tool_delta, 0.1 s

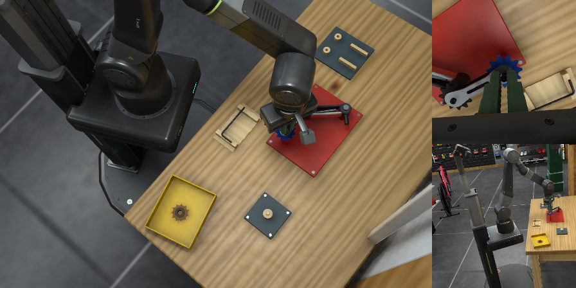R 66 1006 405, 0 100 0, -90 0 -43, 7. Camera 1109, -9 94 34, 100 9 0

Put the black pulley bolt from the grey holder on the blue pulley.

R500500505500500500493
